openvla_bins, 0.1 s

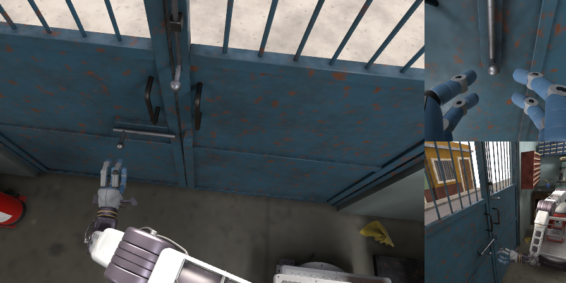R -331 89 1017, 1 -86 51, -3 51 86, 48, tips 19 -32 147, 18 32 147, -18 31 147, -18 -32 147. Camera 1725, 4 -43 -90

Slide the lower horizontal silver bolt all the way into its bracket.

127 118 133 128 128 128 66 128 128 128 128 128 128 128 127 128 128 128 128
